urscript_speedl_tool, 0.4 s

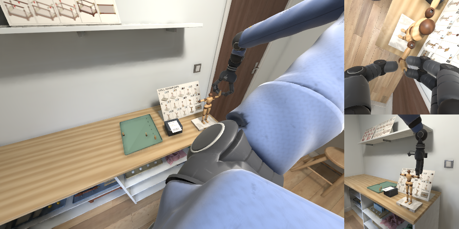R 363 443 767, -13 99 2, -74 -10 67, 15, tips 0 -19 158, 15 18 160, -15 19 160. Base. Head -56 40. Camera 725, 0 64 76, 100 0 0

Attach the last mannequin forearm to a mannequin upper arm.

speedl(in_tool([0.136, 0.072, -0.104, 0.01, 0.00, -0.04]), a=5)
rq_move(230)
set_thumb([0.000, 0.000, 0.000])
set_index([0.000, 0.000, 0.000])
set_middle([0.000, 0.000, 0.000])
set_base([0.000, 0.000, 0.000])
set_head([0.00, 0.00])
